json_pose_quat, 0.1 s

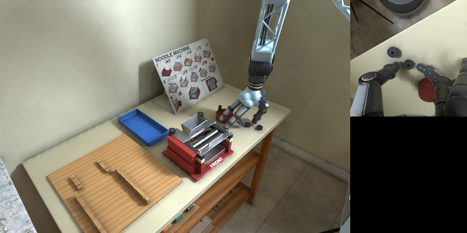R 536 -303 33, 0 0 -100, 64 77 0, 40, tips 0 -33 176, 30 125 157, 0 31 178, -30 124 157. Base. Camera 274 587 697, 50 -64 -59, -80 -60 -3
{"arm": {"position": [0.536, -0.303, 0.033], "rotation": [0.001, -0.338, -0.941, -0.001], "gripper": 0.040, "thumb": [0.000, -0.033, 0.176], "index": [0.030, 0.125, 0.157], "middle": [0.000, 0.031, 0.178], "ring": [-0.030, 0.124, 0.157]}, "base": [0.000, 0.000, 0.000]}

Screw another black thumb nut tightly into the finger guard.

{"arm": {"position": [0.536, -0.303, 0.027], "ring": [-0.030, 0.124, 0.158]}}
